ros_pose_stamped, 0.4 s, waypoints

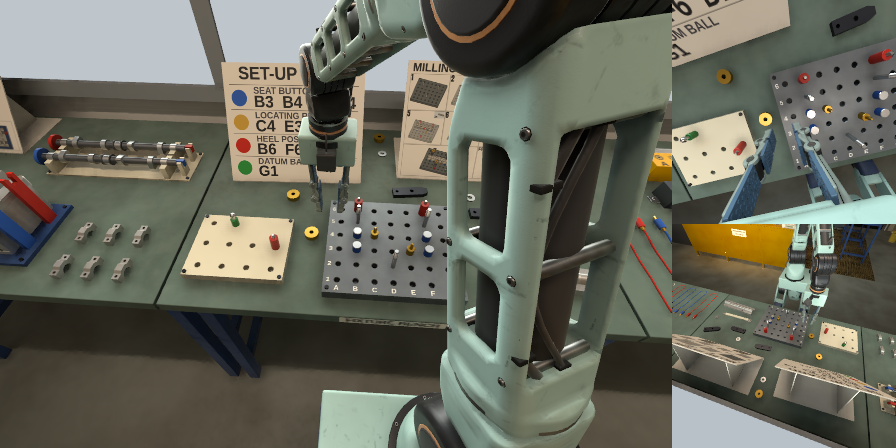R 454 179 137, 1 0 -100, -1 -100 0, 32. Base. Camera -4 139 625, 63 4 -77, 6 -100 0
pose: {position: {x: 0.4537, y: 0.1791, z: 0.1367}, orientation: {x: -1.000, y: 0.005, z: -0.005, w: 0.001}}
gripper: {position: 0.0317}
base: {forward: 0.0000, left: 0.0000, turn_left: 0.000}

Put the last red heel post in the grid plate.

pose: {position: {x: 0.4172, y: 0.2862, z: 0.1273}, orientation: {x: -1.000, y: 0.005, z: -0.004, w: 0.003}}
base: {forward: 0.0000, left: -0.0001, turn_left: 0.000}
